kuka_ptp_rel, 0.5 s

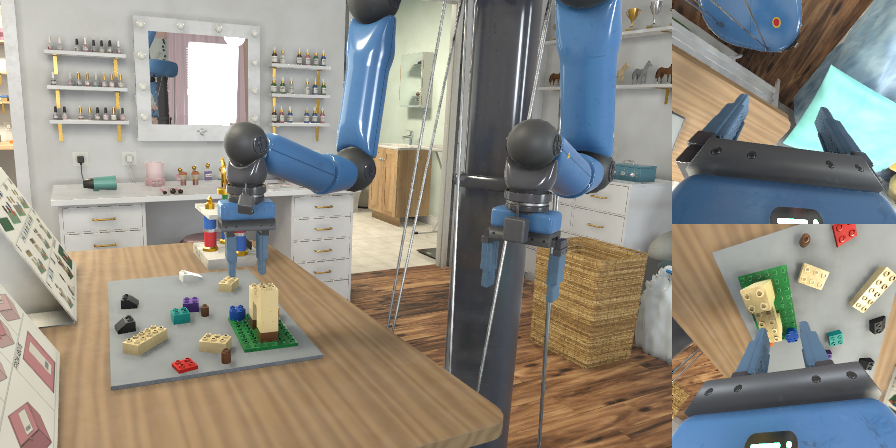R joints -1 2 106 0 -109 122, 445 -207 136, 0 0 -100, 86 -51 0, 43. L joints 1 -29 137 0 -107 -1, 250 220 155, 0 0 -100, 0 100 0, 94. Torso joints 790. Base. Camera 1091 535 424, -75 -62 -20, -64 77 3

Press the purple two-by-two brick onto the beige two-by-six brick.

R: PTP_REL {A1 18.34, A2 1.69, A3 -9.95, A4 0.07, A5 8.17, A6 -14.92}
L: PTP_REL {A1 0.08, A2 0.02, A3 -0.03, A4 0.01, A5 0.01, A6 -0.08}
